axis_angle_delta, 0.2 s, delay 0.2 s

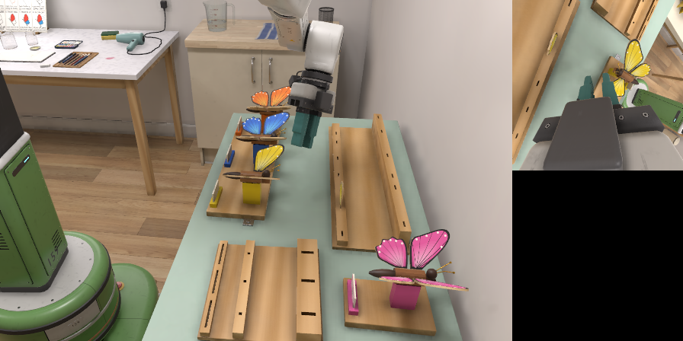R 710 -83 156, -22 -44 -87, -76 -48 43, 20. Base. Camera 630 -910 638, -2 83 -56, 100 2 -2

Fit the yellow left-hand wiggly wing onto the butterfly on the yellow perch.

position: 3.1 -1.8 -0.8; rotation: 0.33 -0.48 -0.81 17.3
base: 0.0 0.0 0.0
